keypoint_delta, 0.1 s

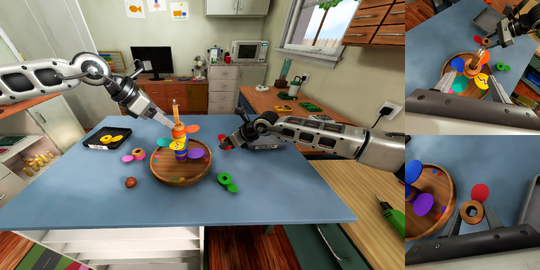R 103 372 449, -43 77 47, 74 0 67, 49. L -118 215 382, 55 77 33, 52 0 -85, 71. Base. Head 8 36. Camera 429, 0 59 81, 100 0 0

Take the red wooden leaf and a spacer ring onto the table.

R500505500504500504496500496 L502503502498500504502500496
